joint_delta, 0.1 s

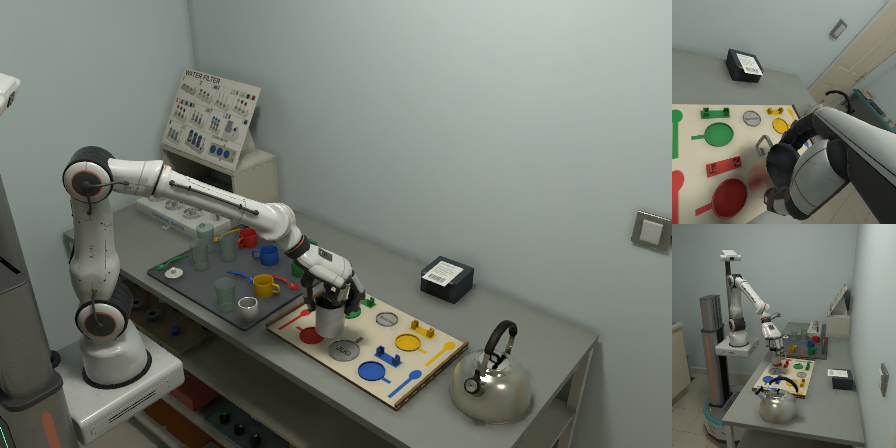R joints 41 -1 117 -16 33 5, 479 -356 143, 0 3 -100, 66 -75 -2, 70, tips 21 20 176, 34 112 178, 8 111 177, -14 60 80, -31 60 73. Torso joints 459. Base. Camera -514 -1250 1113, 66 58 -48, 66 -75 -1

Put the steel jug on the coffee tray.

R502542484387477663485t502526496i499487499m500488497r500500500l501500500 B500500500
